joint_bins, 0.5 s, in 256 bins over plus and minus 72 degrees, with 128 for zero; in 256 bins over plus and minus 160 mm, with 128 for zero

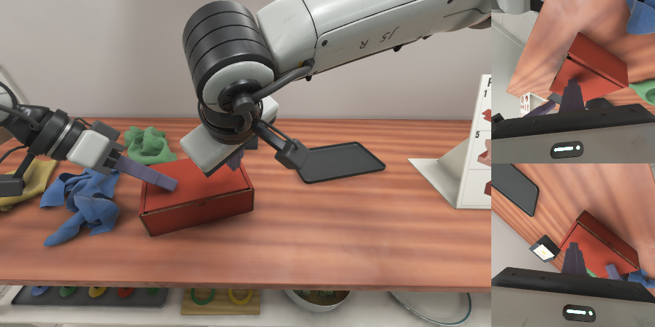R joints 129 24 -107 118 -90 81 65, 458 -85 135, 53 -11 -84, -36 87 -33, 0. L joints 103 46 -96 103 -59 56 0, 470 47 100, 6 -64 -76, 78 51 -37, 0. Torso joints 256. Base. Camera 152 -23 394, 74 -21 -64, -28 -96 0

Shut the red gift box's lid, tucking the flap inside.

121 103 107 96 105 131 68 55 128 129 129 127 129 130 126 0 128 128 128 128
